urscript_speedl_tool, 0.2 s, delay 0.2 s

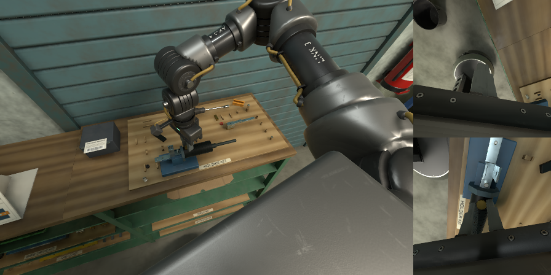R -66 484 346, 0 100 0, -68 0 73, 18. L -499 401 74, 0 100 0, 36 0 93, 0. Base. Head -30 52. Camera 593, 0 79 62, 100 0 0

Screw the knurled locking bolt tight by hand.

speedl(in_tool([0.002, -0.007, 0.000, 0.00, 0.00, 1.81]), a=5) # right
rq_move(254) # right
speedl(in_tool([0.000, 0.000, 0.000, 0.00, 0.00, 0.00]), a=5) # left
rq_move(254) # left
set_base([0.000, 0.000, 0.00])
set_head([0.00, 0.00])
